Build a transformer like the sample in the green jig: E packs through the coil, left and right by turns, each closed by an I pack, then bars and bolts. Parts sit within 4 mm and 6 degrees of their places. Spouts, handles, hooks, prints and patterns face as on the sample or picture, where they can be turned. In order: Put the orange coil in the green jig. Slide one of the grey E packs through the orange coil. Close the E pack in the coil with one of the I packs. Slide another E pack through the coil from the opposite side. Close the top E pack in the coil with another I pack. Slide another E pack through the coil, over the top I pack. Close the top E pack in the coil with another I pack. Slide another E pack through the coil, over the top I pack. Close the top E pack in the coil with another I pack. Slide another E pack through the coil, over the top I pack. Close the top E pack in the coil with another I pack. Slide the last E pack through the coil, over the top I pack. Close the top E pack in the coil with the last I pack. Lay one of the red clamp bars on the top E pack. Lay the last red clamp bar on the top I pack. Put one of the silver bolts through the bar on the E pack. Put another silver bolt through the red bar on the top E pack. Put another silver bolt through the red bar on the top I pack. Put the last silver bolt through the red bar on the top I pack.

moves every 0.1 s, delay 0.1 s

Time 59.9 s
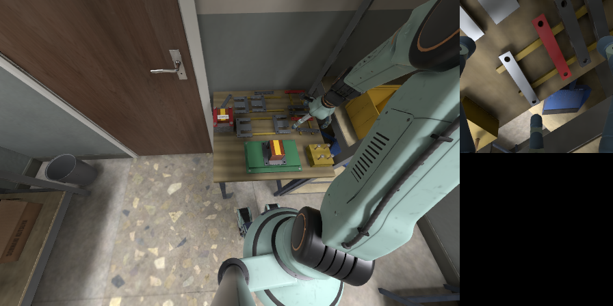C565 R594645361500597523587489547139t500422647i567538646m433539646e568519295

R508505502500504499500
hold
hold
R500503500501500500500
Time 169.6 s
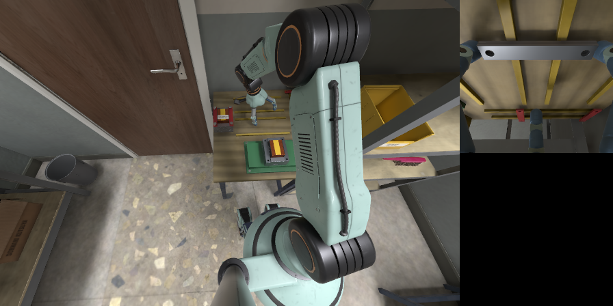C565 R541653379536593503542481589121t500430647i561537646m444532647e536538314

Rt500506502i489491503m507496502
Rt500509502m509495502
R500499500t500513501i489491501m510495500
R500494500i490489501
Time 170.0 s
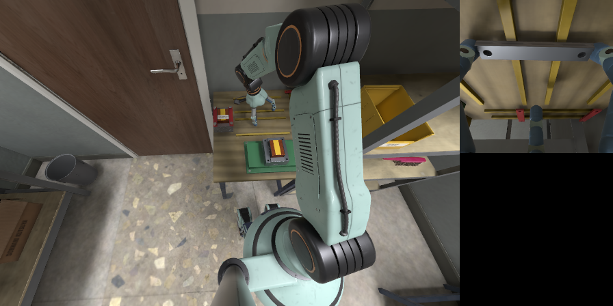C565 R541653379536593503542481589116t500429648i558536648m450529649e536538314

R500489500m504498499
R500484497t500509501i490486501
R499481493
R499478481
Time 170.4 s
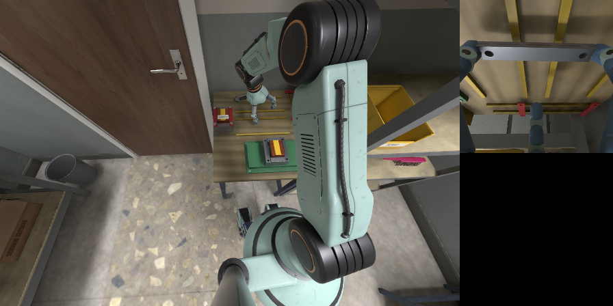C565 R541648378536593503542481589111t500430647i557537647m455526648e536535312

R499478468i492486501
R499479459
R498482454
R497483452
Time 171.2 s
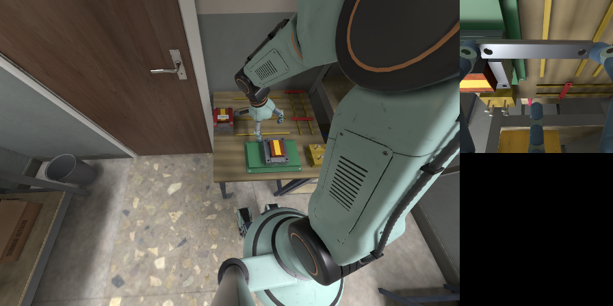C565 R540632344536593504542481589112t500429647i558535647m455526648e540513286

R511503454
R512507462
R511509472
R508508481
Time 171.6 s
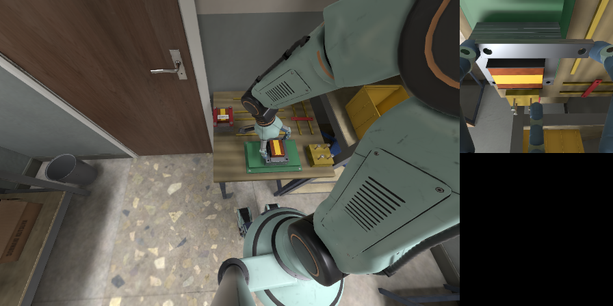C565 R544633326536593503542481589112t500429647i559534647m455526648e544508274

R505505489
R502502495
hold
hold
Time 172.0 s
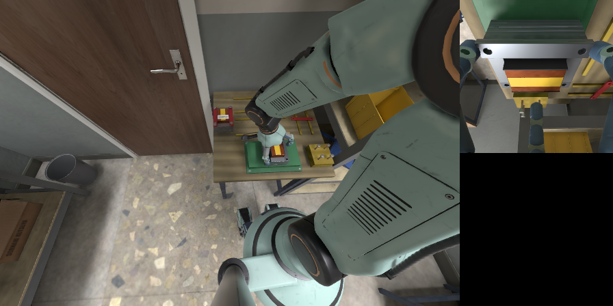C565 R546636321536593503542481589112t500429647i559534647m455526648e545507272

Rt499511502i491486501
R500500500
R503503500499500500500t499511501
R505505501t499511501i490487501
R505505501t499511501
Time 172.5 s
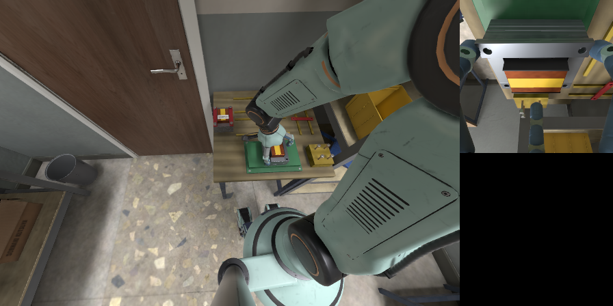C565 R547636321536593502542482589112t500429647i560534647m455526648e545507273

R503504501t499511502
R502502500t499511502
Rt499511501
Rt499511501
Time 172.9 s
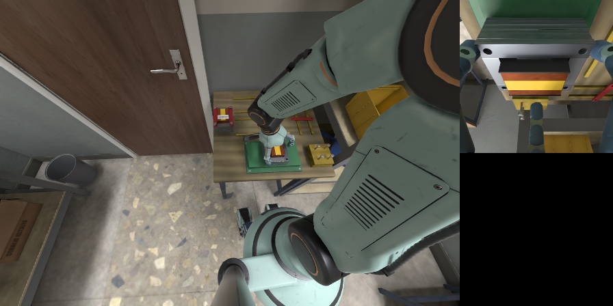C565 R548638321536593502542482589112t500429647i560534646m455526648e544508275

Rt499511501
R500501500t499508501i492491501
Rt500503501i497497501
Rt500499500i501500500m499501500
Rt500497500i503501500m497502500
R500499500t500495500i505502500m495503500
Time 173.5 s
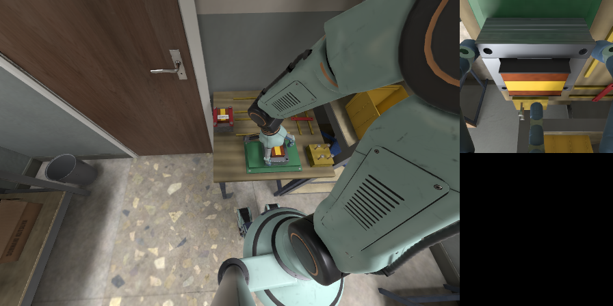C565 R548638321536593502542482589115t500428646i561536646m455527648e545508275

R500493500t500489500i511506500m479512500
R501486502t500497500i504502500m486508499
R507479508501502502500t500499500i503502500m486508498
R514476516502504504500t500502500i498499500m494503498
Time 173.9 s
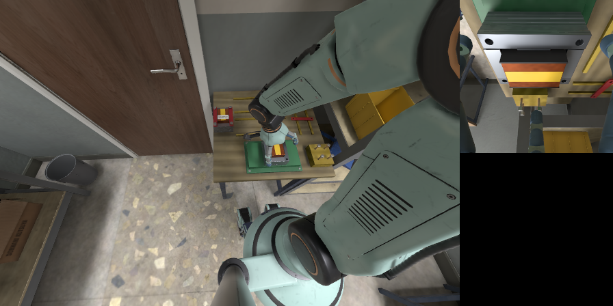C565 R548634322535593502543482589138t500420646i569539646m439536648e546507272

R524479526503507506500t500501500i498499500
R531484536504509508500i498499500
R534493542506510510500
R535501543507511510500
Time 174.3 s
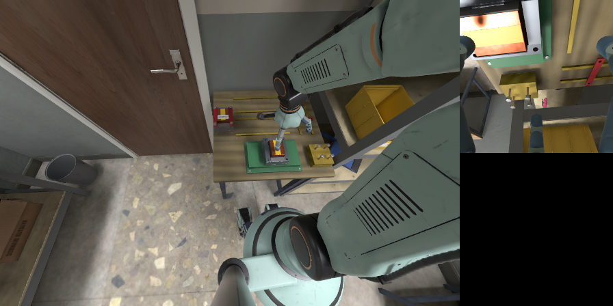C565 R559626335525597503554483582139t500422646i567538646m434538647e550505269

R534510541507511509500
R533517541508511509500
R532522540509511508500
R531524539509511508500
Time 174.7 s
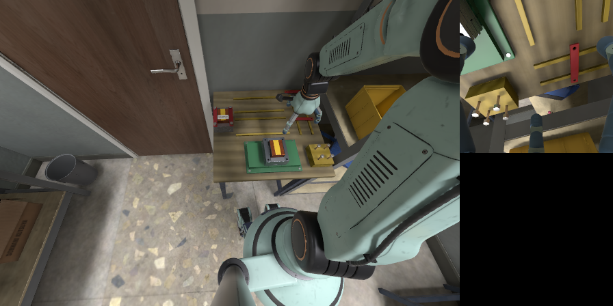C565 R574631353512599510570484570139t500422646i567538646m433538647e555510280

R530526539509511508500
R529526539509510507500
R527525538509510506500
R525522534509509505500
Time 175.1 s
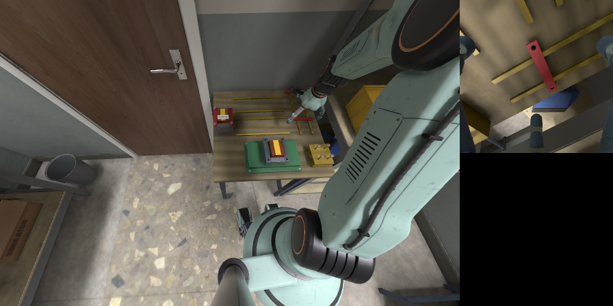C565 R587641370503598521581485556139t500422646i567538646m433538647e563519295

R518516525507506504500
R510510515505504502500
R504505508
hold
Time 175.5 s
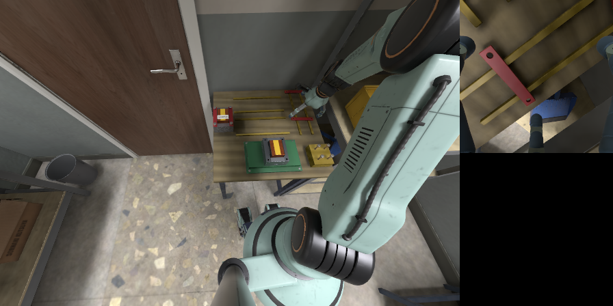C565 R594647380501596529587485547139t500422646i567538646m433538647e569526303

hold
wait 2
R500504499
R501507499
R501511500
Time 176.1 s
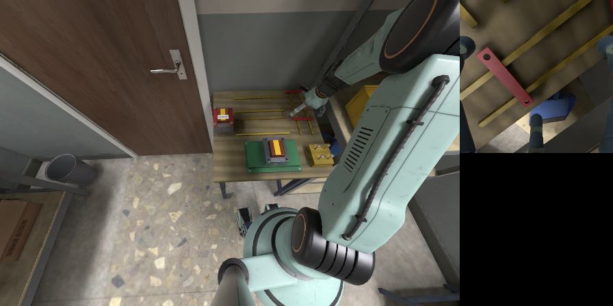C565 R594648380501595530587485547139t500422646i567538646m433538647e570527304

R501513500
R500512500
R500509499t500506500i494497500m505497500
R500505499t500512500i489494500m510494500
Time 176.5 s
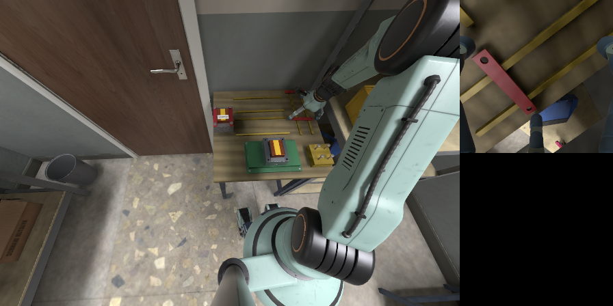C565 R594653380501595530587485547139t500422646i567538646m433538647e571529306

Rt500511500i489494500m510494500
Rt500505500i495497500m502499500
Rt500499501i498499501m503496501
Rt500502502i495497502m508492503
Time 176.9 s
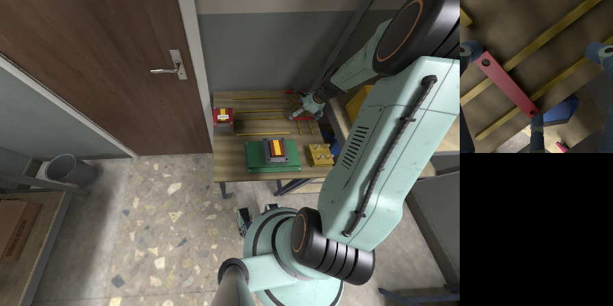C565 R594654380501595530587485547121t500430646i556532646m440537646e571530307

Rt500506502i491495502m512490503
Rt500508502m510492502
R500499500t500514501i491495499m511490500
R500494500i494497499
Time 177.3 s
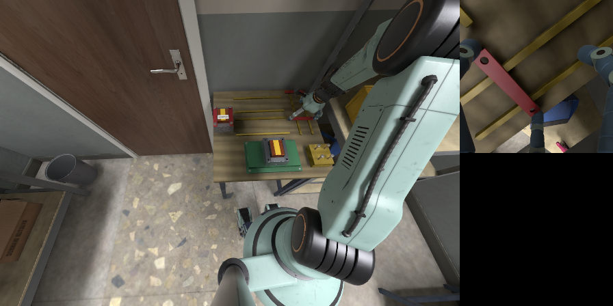C565 R594654380501595530587485547115t500428647i549528648m443535648e571530307

R499488500t500512501m509488501
R498484498500497500500m510485501
R496482495500494500500
R492482491500489500500
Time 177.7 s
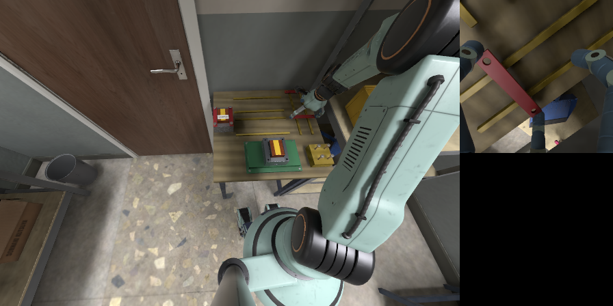C565 R594650379500595530586485549110t500430647i544526647m443537647e570527304

R488484487500485500500
R486487485500483501500t500510501i501500500m509486501
R486490483499482501500m508486501
R486492483499481500500t501509501i502501500m507487501
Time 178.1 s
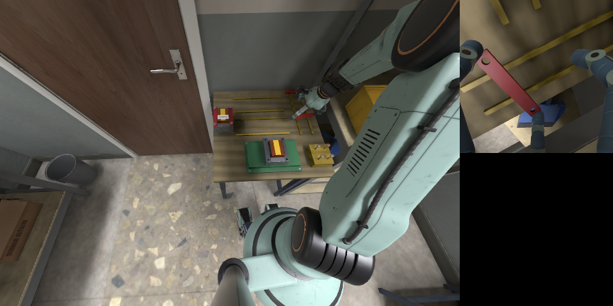C565 R589643374494595530574484565110t500430647i544526647m443536647e568522298

R486493483500481500500t501509501
R486494482500481500500t501509501
R486494482499481500500t501511501i499500500m510487501
R487495482499481500500i498499500m511486501
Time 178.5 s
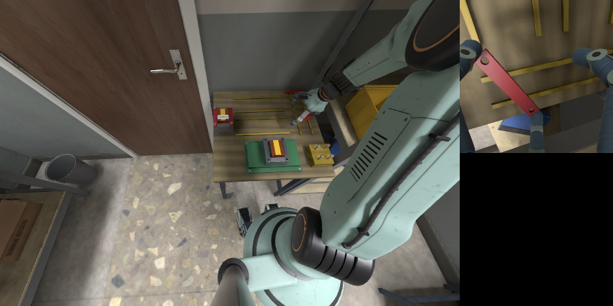C565 R583640366486595527553485583112t500429646i545526647m441535646e567518294

R487496482499481501500
R488495482500482501500t501511502
R489495481500481500500t501511502m510486502
R489495481500481500500t501511502i501500501m509487502
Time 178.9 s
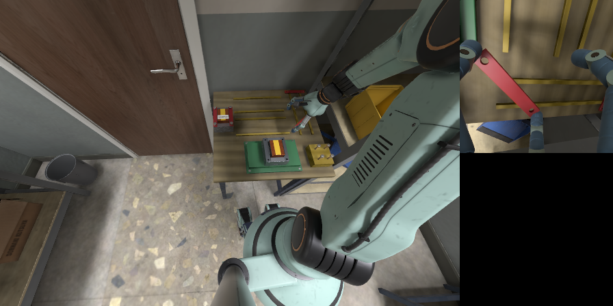C565 R577637358479595521528485595111t500429646i544525647m441535646e565515289

R490495481499481500500t501510501i501501500m508487501
R491493481499481500500t501510501i501501500
R491492480500481500500t501511502i499500500m511487502
R489492477500482500500t501511502i499499500
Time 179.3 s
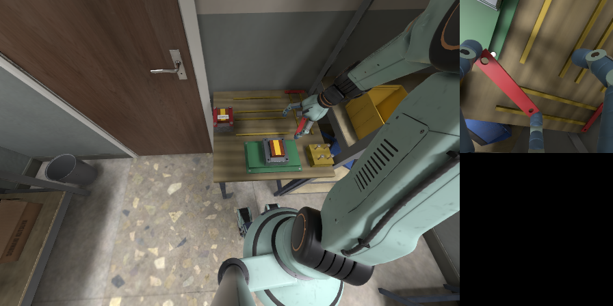C565 R572635350474596514499485599112t500429646i545526648m440534646e563513285

R486493473499482500500t501512502m512486502
R481497467499481500500t501511501
R475501462499481500500
R472503462500482500500
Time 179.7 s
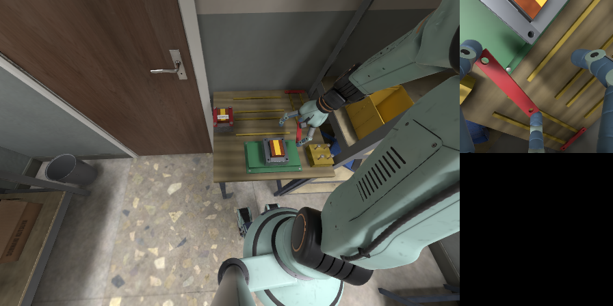C565 R566632338471596506472485595111t500429646i544525648m440534647e560509279

R473504464500484500500
R480504473499488500500
R487503484499493500500
R494502493499497501500
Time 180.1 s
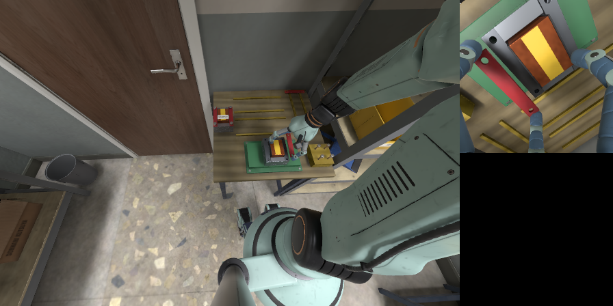C565 R555634323471596500451485586111t500429646i544525648m441534647e556506271

hold
hold
R500500500500500500500t501512502m511486501
hold
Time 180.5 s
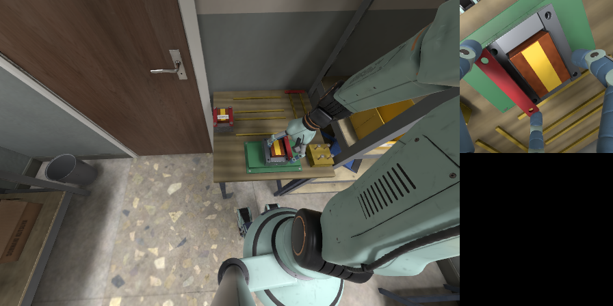C565 R553634321470596498448486584111t500429646i544525648m441534647e556506271

R497502500
R495504500501501499500
R494504500
R495503500
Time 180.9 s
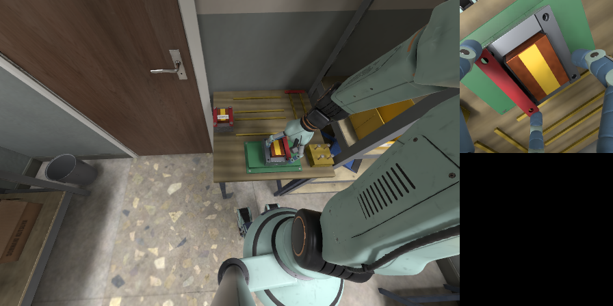C565 R552636321471596499449485585111t500429646i544525648m441534647e555506271

R497503500
R499503500
R499502500
hold
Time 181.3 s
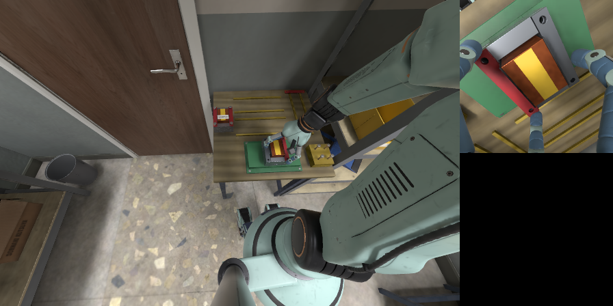C565 R551637321471596499449485585111t500429646i544525648m441534647e555506272

R500500500
hold
Rt501509501m508491501
Rt500503501m503497501
R500500500501500501500t500499500i501501500m499500500
Rt500497500i503502500m497501500
R500499500500500500500t500495499i505503500m496502500
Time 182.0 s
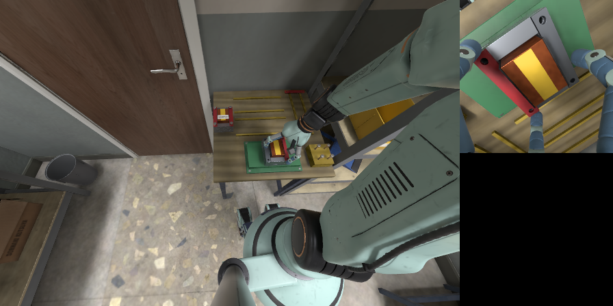C565 R551637321471596500449485585113t500428646i544525648m440535647e555506272

R500495500t500486499i523513500m489506500
R500489501t500498501i514508499m495502500
R501486503500498499500t500500501i515508498m495503500
R503486507500495499500t500505500m501500500
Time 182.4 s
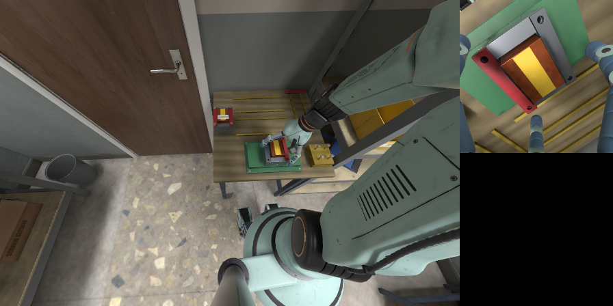C565 R551635321471596500449485585139t500417646i561535649m431540647e555506270

R507483515500491499500t500501500i505503499m502499500
R510480523500486498500t500501500
R512482528500483498500
R513485531501482498500
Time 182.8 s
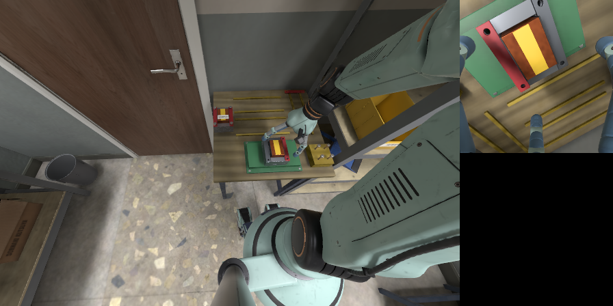C565 R553627327473596496438486577139t500422647i566538647m433539647e555505269

R514489532501482497500
R515494532501482497500
R515501533501482498500
R515506534501482498500
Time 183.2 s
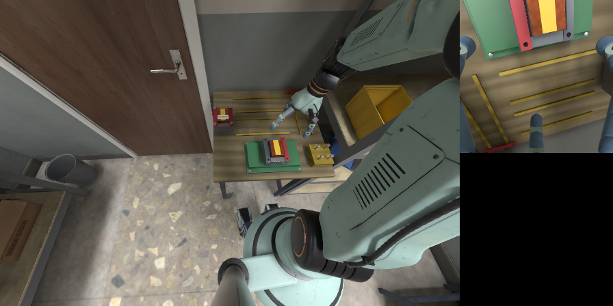C565 R560622341479597490419488557139t500422647i567538647m433539647e557509279

R516512535502482498500
R517516536502482498500
R517520536502482498500
R517522537503482498500
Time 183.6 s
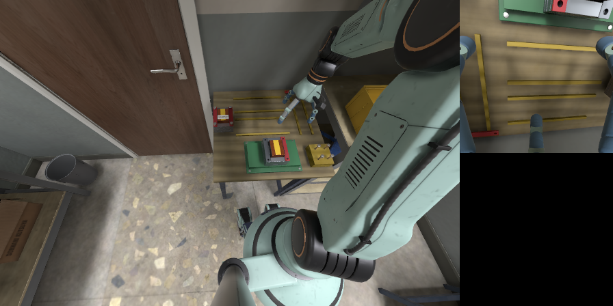C565 R567627356485598486406490532139t500422647i567538647m433539647e560517293

R517523537503482498500
R518523538503482498500
R518522539503482498500
R518520539503482498500
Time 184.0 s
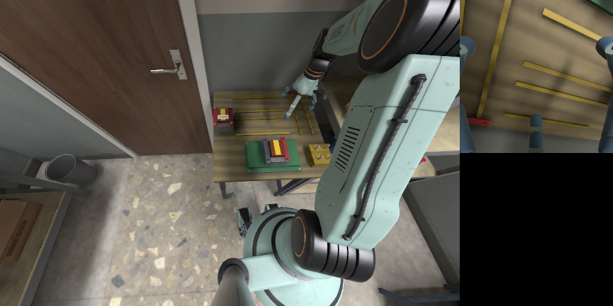C565 R575636372491599486400491505139t500422647i567538647m433539647e564530308

R519519539503482499500
R519517540504482499500
R518514540504482499500
R518511539504482499500
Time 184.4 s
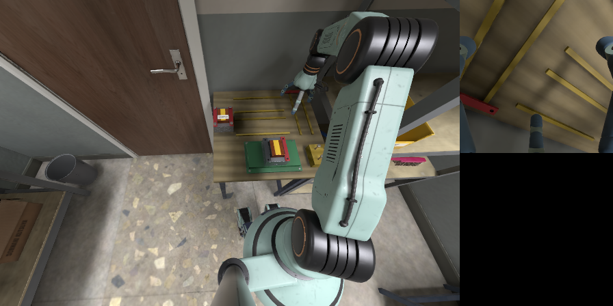C565 R583644389496599487403493477139t500422647i567538647m433539647e567545320

R517509538503483499500
R515507534503485500500
R511505526503488500500
R507502516502493500500
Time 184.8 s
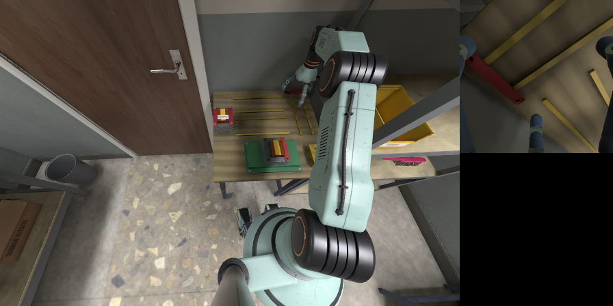C565 R591648405500600490412495453139t500422647i567538647m433539647e571565329

R503500507501497500500
R501500502
hold
hold
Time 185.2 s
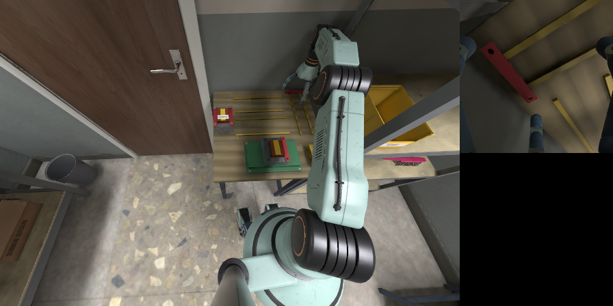C565 R593649409500600492415496447139t500422647i567538647m433539647e572572331

R500503500
R501508499501500499500
R501512499
R500513500
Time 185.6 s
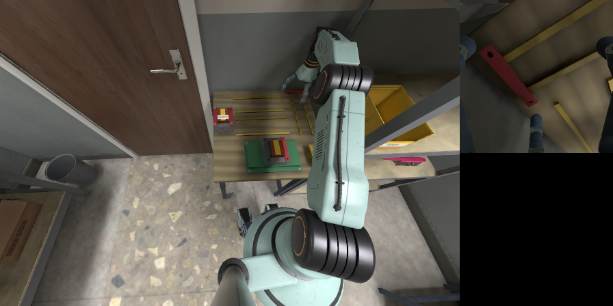C565 R593651409501600493415497447139t500422647i567538647m433539647e572572331

R500512500
R500509500t500506500i495497500m505497500
R500505500t500512500i490494500m510494500
Rt500511500i490495500m510494500
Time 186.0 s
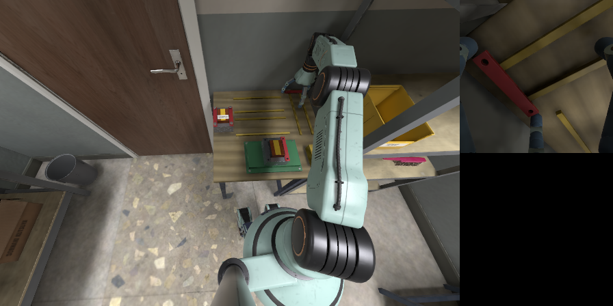C565 R593656409501600493415497447131t500426647i564537647m436537647e572573331

Rt500505500i491495500m502499500
Rt500498501i499500501m503496502
Rt500502502i497498502m508492503
Rt500506502i494496502m513490503
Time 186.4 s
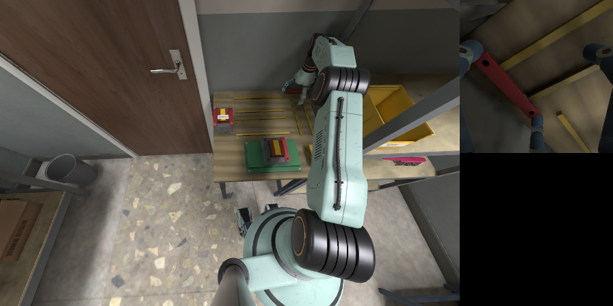C565 R593656409501600493415497447122t500429647i556532648m439536647e572574331

Rt500508502m510492502
R500499500t500513501i492495500m511491501
R500494500i494497499m510489500
R500488499500501500500m509488500
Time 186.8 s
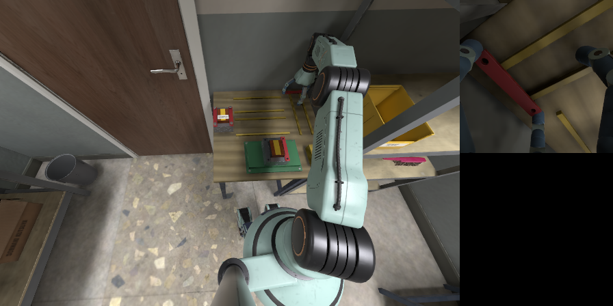C565 R593656409501600493415497447112t500430647i548527649m443537648e572573331

R498484496500502500500t500510501m509485501
R495482492500504500500
R488479483500509500500
R481478473500514500500
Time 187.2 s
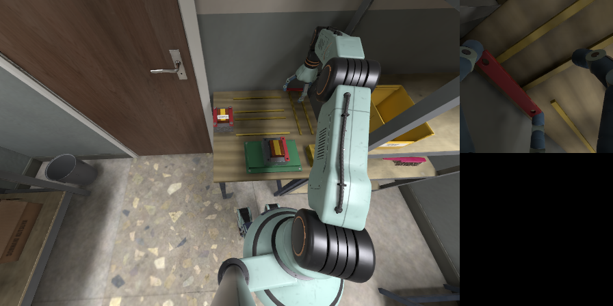C565 R591649406501600493412497452111t500430647i545526648m442536647e572567329

R476481467500516500500
R474485465499517500500
R474487464499518500500t501510501m509485501
R474488463499518500500
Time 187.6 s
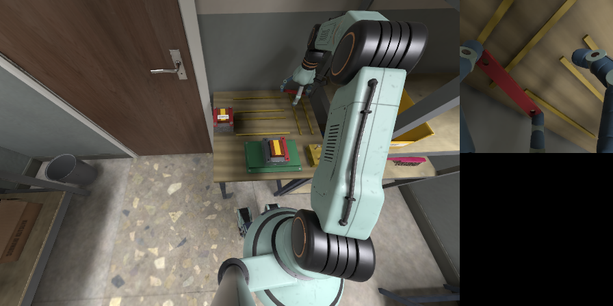C565 R581641392499600493403497475111t500430647i545526648m442536647e566545320

R473489463499518500500
R473489462499519501500
R472489462499518501500
R472488462499518500500
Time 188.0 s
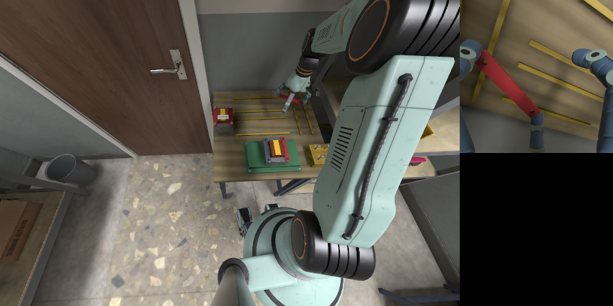C565 R569636376497600494400497503111t500429647i545526648m442535647e560529308

R471488462499518500500
R471487461499518501500
R471487460499518501500t501511502m509486501
R471488460499518500500
